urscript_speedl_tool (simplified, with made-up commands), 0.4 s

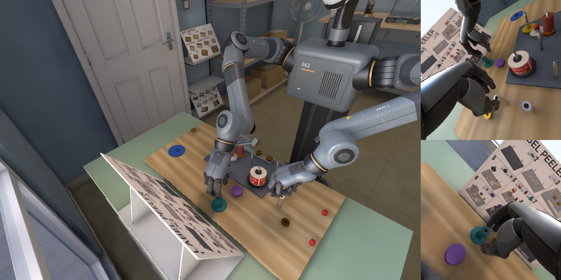R -1 574 441, 0 100 1, -52 1 -85, 38, tips 17 20 123, 26 74 125, 6 74 124, -13 40 67. L 196 565 410, 0 100 -1, 100 0 -3, 25, tips 17 -27 123, 25 -68 125, 6 -68 124, -13 -40 66. Base. Camera 662, -4 64 77, 100 6 0

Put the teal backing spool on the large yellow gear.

right: speedl(in_tool([0.008, 0.037, 0.010, 0.00, 0.00, 0.00]), a=5)
right: rq_move(156)
right: set_thumb([0.000, 0.000, 0.000])
right: set_index([0.000, 0.000, 0.000])
right: set_middle([0.000, 0.000, 0.000])
right: set_ring([0.000, 0.000, 0.000])
left: speedl(in_tool([-0.001, 0.002, 0.002, 0.00, 0.00, 0.00]), a=5)
left: rq_move(179)
left: set_thumb([-0.002, 0.019, 0.006])
left: set_index([0.000, -0.010, 0.005])
left: set_middle([0.000, -0.012, 0.006])
left: set_ring([0.000, 0.000, 0.003])
set_base([0.000, 0.000, 0.000])
